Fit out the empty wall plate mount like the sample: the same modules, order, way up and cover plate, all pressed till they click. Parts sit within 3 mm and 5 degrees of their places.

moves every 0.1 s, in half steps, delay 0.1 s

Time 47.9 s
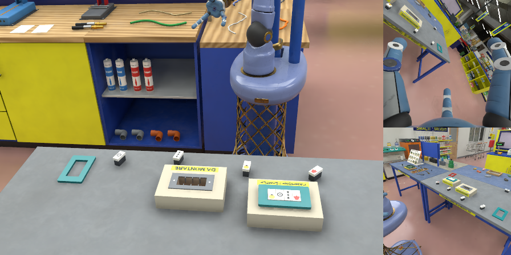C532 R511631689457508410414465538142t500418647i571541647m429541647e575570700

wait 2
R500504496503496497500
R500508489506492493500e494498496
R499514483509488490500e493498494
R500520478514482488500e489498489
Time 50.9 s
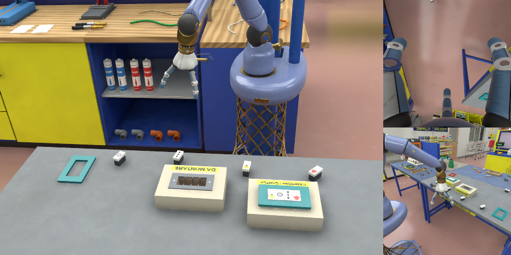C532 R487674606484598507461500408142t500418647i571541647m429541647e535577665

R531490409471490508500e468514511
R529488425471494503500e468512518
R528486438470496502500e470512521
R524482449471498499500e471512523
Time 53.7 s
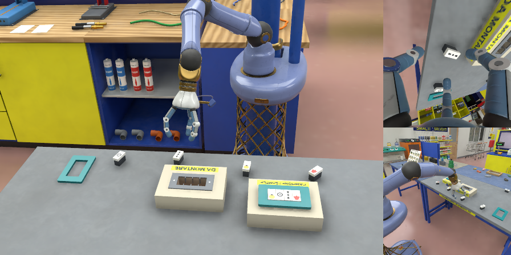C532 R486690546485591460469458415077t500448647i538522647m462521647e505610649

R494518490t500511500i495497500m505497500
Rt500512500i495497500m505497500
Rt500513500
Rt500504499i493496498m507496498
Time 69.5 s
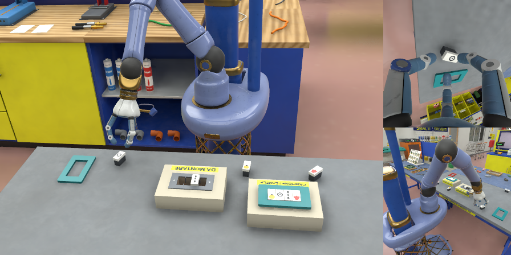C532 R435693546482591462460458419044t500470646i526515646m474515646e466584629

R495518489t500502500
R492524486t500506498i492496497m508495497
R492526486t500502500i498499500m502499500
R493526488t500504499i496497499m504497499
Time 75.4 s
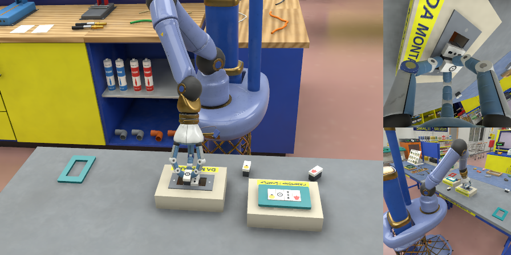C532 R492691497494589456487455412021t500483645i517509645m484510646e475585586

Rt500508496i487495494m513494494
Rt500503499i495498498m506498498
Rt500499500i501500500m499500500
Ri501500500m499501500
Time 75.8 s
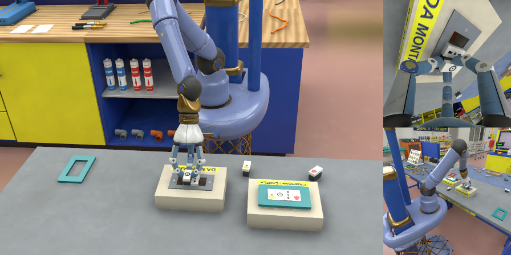C532 R492691497494589456487455412022t500482646i517510646m483510646e475585586

Rt500498500i501501500m499501500
Rt500498500i501501500m499501500
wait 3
R500488500504500498500t500497500i502501500m498501500
R500474500508500499500t500496500m497501500
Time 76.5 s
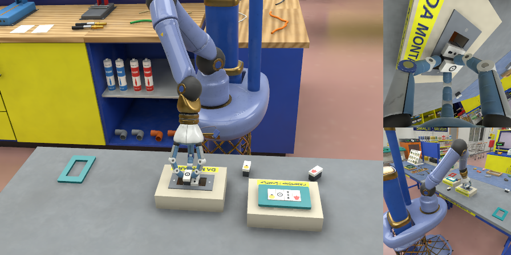C532 R492691497494590456487456411028t500479646i519511646m481511646e475585586

R497462499514500498500
R498456494521500498500i502501500m498501500
R497470482529500497500t500498501i501501501e468538466
R497490467534500494500i501501501
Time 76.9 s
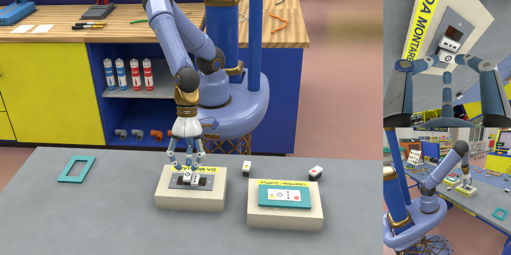C532 R492682496496595470486470406034t500475646i522512646m478513646e470589585

R496504458536500493500
R497508462535498496500
R499512472527498497500
R499518481517500499500
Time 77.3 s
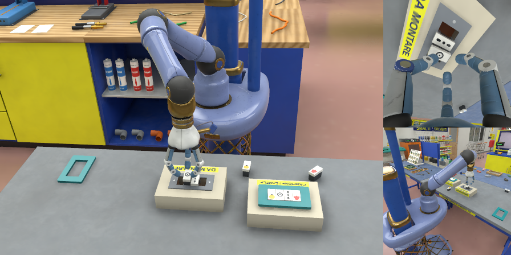C532 R491684489500600493487493401036t500474647i522513647m478513646e468600571

R498520490509500501500
R499520498
R500520500
R502524499
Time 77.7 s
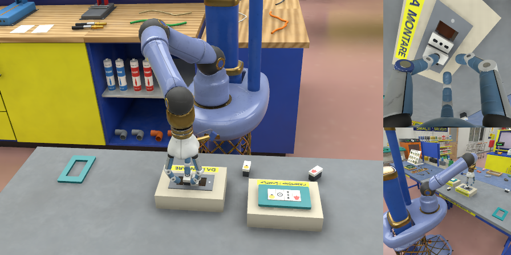C532 R491688488501600500487500401035t500474646i522513647m478513646e469606564

R502528499
R500526500
R499524498
R498514496497502499500
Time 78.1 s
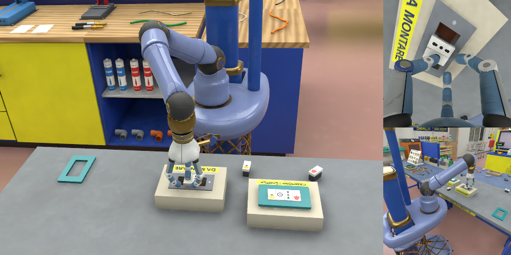C532 R491692488500600500487500401035t500475646i522513647m478513646e469607563

hold
Rt500498502
R501510497t500496502i502501500m497501501
R501496497t500493502i504502500m496502501
R504478498t500492502m496502500e498490510
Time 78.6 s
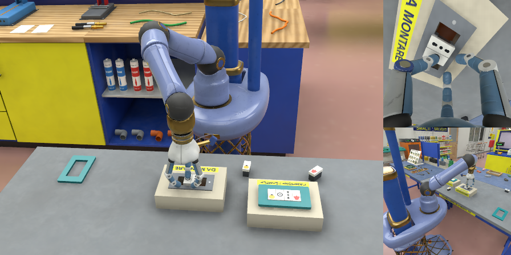C532 R491691488501600501486501401035t500475646i522513647m478513646e469607563

R531468507491506499500t500493501e502474521
R564470519484514498500t500500499
R588484524478518494500t500502499
R596494527475520491500
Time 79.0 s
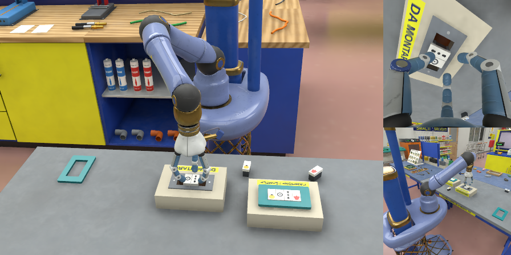C532 R498686489501600494481494402046t500467648i526515647m474515646e471602567

R597498529476518489500e531452533
R599500528476518489500e538456528
R600502525475518487500
R600500527477518486500
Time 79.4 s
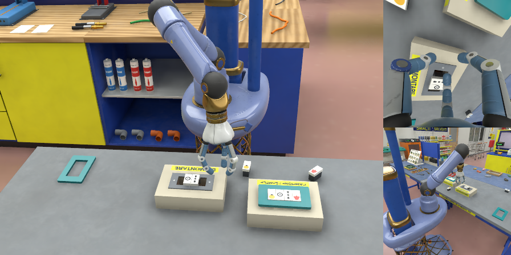C532 R522686495506596473465477409045t500469647i526515647m474515646e482588575

R600500527480518489500
R600500527484518492500
R600500525490520498500e582480500
R600498525497520503500e575496482
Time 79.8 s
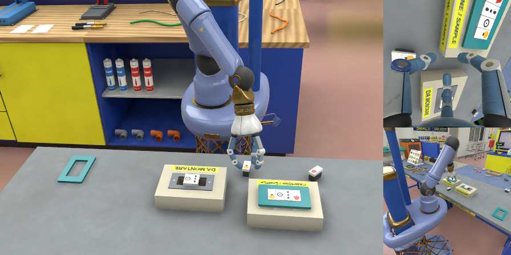C532 R542686500508591460452468418045t500469647i526515647m474515646e496581577

R601498523504522509500e573510467
R603498522508522514500e575524456
R603498522510522518500e579536450
R603498522510522518500e586544451
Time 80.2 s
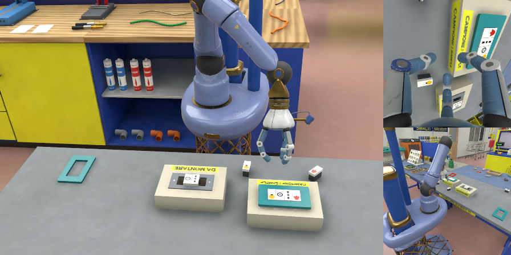C532 R567686506494592462441466427045t500469647i526515647m474515646e517585568

R603500522507524517500e594550456
R603502522505524517500e601558462
R590512518504520516500
R573524513502516514500
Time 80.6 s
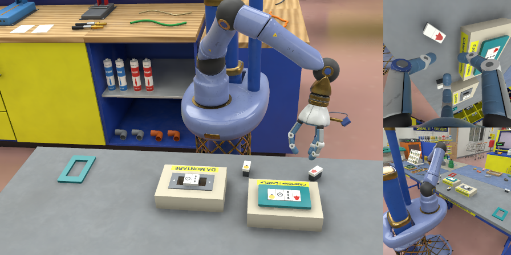C532 R586686510477593470434463435045t500469647i526515647m474515646e533594561

R546528507499512509500
R524528501497506503500
R507518497498502501500
hold
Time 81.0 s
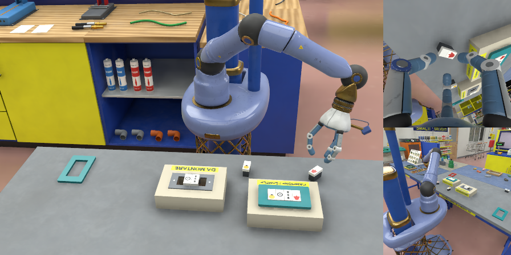C532 R597691512468591473431458441045t500469647i526515647m474515646e547604558

hold
hold
hold
R497510499t500502500i498499500m501500500
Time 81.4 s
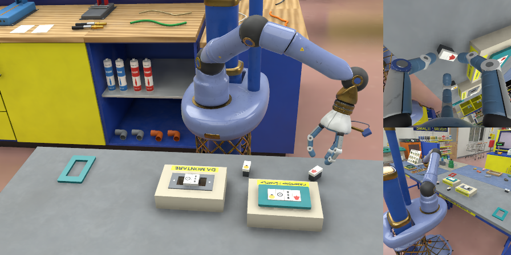C532 R597692512468591473431458441045t500469647i526515647m474515646e547605558

R497520499t500501500
R494528496t500505499i493496498m506497499
R491530495t500502500i498499500m501499500
R491530493t500503499i497498499m502498499
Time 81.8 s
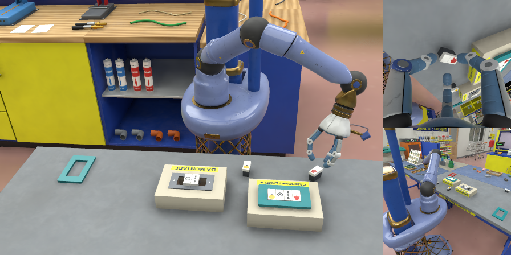C532 R597696512468591473431458441041t500471647i524514647m475515646e548606557

R491526493t500507498i492495497m507495497
R493520494t500501500i498499500m502499500
R494512496t500505498i493496497m507496498
R497506499t500497501i505503502m497502502
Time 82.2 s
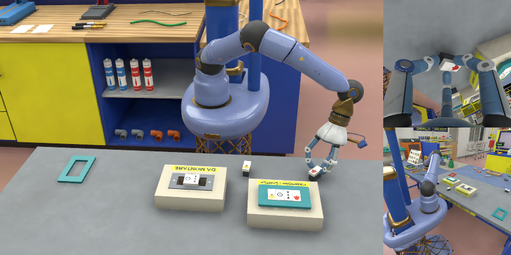C532 R595702510468591473431458441029t500476645i518510645m480511645e548609555

hold
R500500500i506504502m496503502
Rt500501501i499500501m500500501
Rt500504500i496498500m504498500
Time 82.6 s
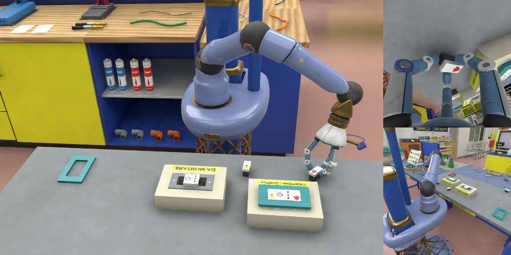C532 R594703510468591473431458441035t500474646i522513646m478513646e548609555

Rt500504500
Rt500505500i496498500m504497500
Rt500501500i497498499m502499499
Rt500505498i492496497m507496497
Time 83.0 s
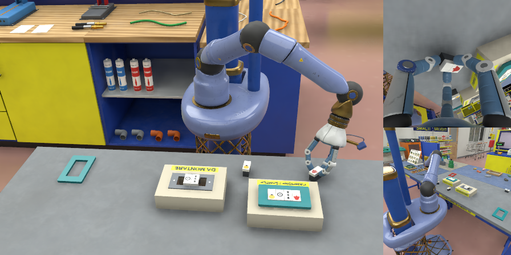C532 R594703510468591473431458441026t500479646i518510647m482510647e548609555

Rt500508496i487493493m513493493
Rt500511495i485492492m515492492
Rt500509496
hold
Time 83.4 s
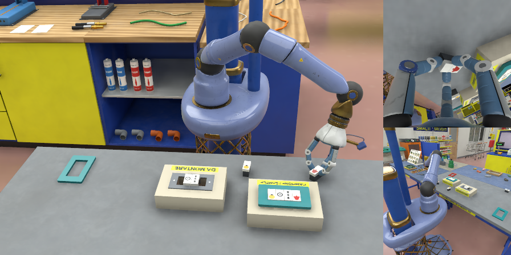C532 R594703510468591473431458441021t500482645i516508645m483509645e548609555

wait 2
R498480501
R493458499500498500500e483480505
R472440496500490500500e461460510
R452430494499484498500e441442520
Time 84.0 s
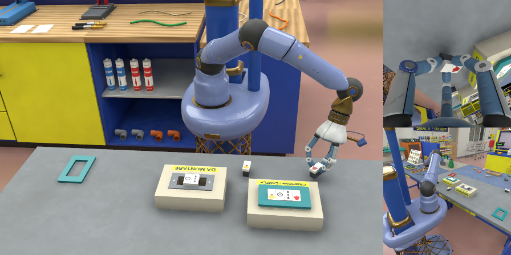C532 R593697510468591473432458440021t500482645i516508645m483509645e543604557

R436430492501480497500
R422440489502478499500
R411460485503478501500
R405478486503478501500
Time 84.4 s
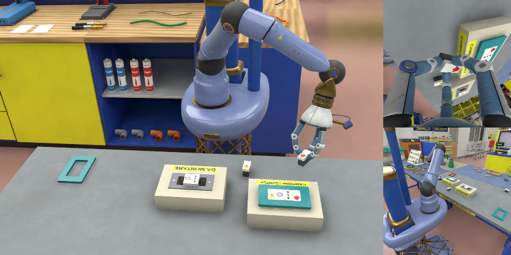C532 R578683507474591468441459430021t500482645i516508645m483509645e527590564

R401490485500478500500e425462534
R399496486500478500500i485494493m515494493
R399500486500478500500
R401500485500478500500
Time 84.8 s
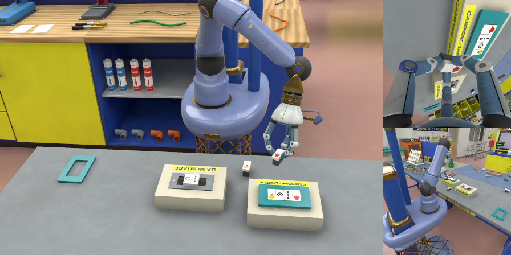C532 R556681504481591464454459421021t500482645i516508645m483509645e512582572

R401500485498480501500
R399500486498480501500
R401500485498478501500e449488534
R401500485498478501500e450492530
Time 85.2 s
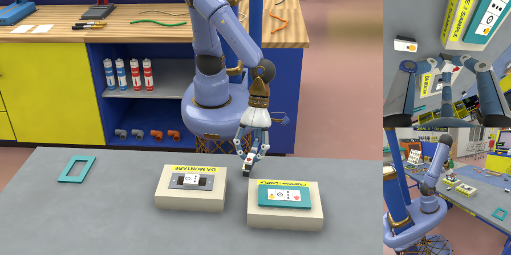C532 R537681501486591460466457416021t500482645i516508645m483509645e504579579

R400500484499480503500e453496528
R403502486497480503500e452500525
R415508488496482502500
R428514489496486502500
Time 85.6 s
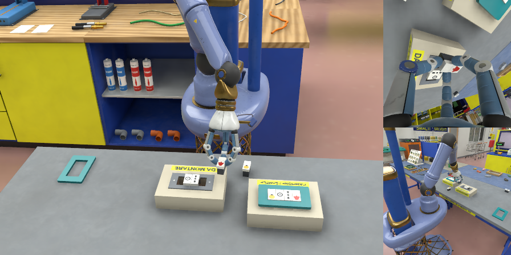C532 R516681497491590456481456412021t500482645i516508645m483509645e493578585

R451518492498490501500
R471516497498494501500
R487508499
R496502500
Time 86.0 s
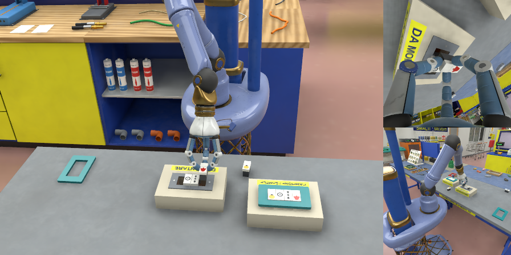C532 R504685496495589454489454412021t500482645i516508645m483509645e487580586

hold
hold
Ri485495492m515495493
R500504500
R500510500499500498500
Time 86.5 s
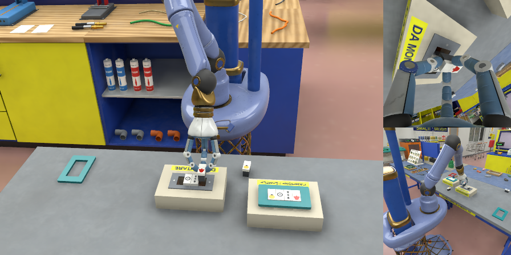C532 R503685496494589454489453412021t500483645i516509645m483509645e486580586

R500512500
R501510502
R500510500
R500510500
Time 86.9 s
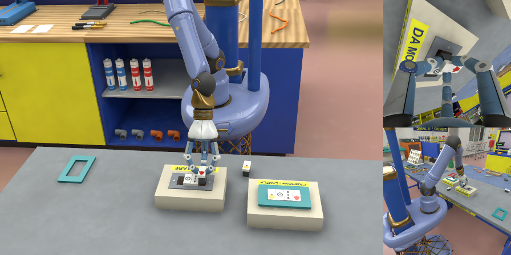C532 R503688496495588454488453412021t500483645i516509645m483509645e487580585

R500510500
R498510501
R500510500
R500510500
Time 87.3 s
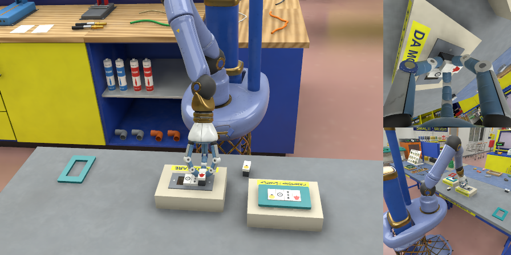C532 R503690496495588454488453412021t500483645i516509645m483509645e487581583

R500506500
hold
hold
Rt500506497i485495493
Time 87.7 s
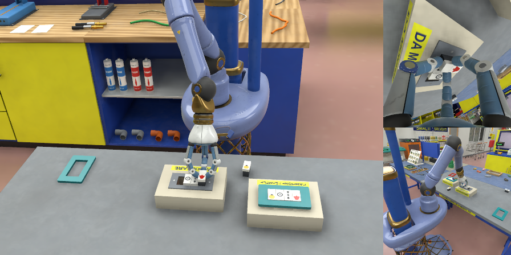C532 R503691496495588454488453412021t500483645i516509645m483509645e487581582

R500500500t500503499i493498497m507498497
Rt500499500i500500501m500500501
Ri501500500m499501500
Rt500498500i501501500m499501500
hold
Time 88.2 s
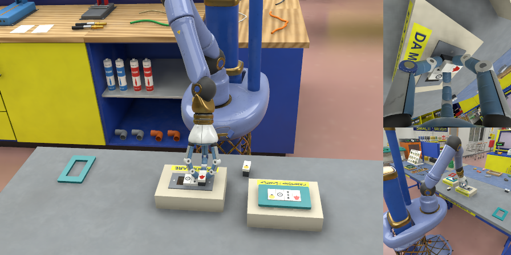C532 R503691496495588454488453412024t500481645i518509646m482510646e487581582

Rt500501500m501500500
R500492500502500499500t500498500i502501500m498501500
R500482500506500500500i502501499
R498470501511500500500
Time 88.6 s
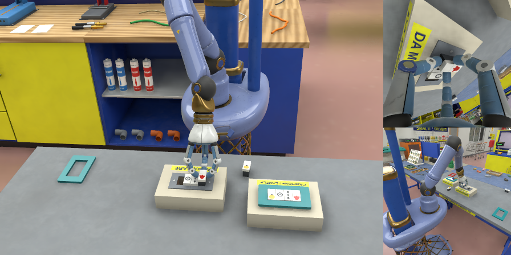C532 R503689496495589455488455411027t500479645i519510646m480511646e486581583

R498460501514500498500t500498500i502501500m499501500
R499464492518500497500t500497501i502502501m499501500
R499478481524500496500t500497501m498502500
R497492473531500496500t500497501m498501501
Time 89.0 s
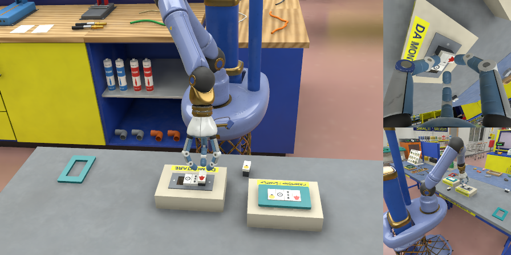C532 R503682494497595468487468406032t500476646i521512646m479512646e480584582

R498500468533500495500t500498501i501501501
R497506467531502496500
R495508467529502497500e494560433
R496510476523500499500e498552444
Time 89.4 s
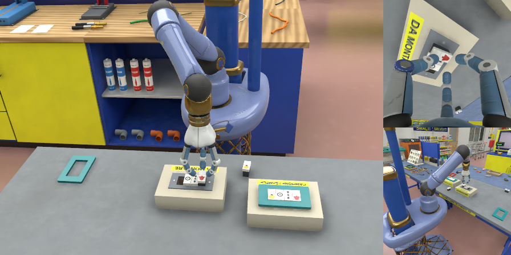C532 R502683488501600492486492401036t500474647i522513647m477513647e476597567

R497514484515500500500
R501518491506500500500
R501520497
R498522501
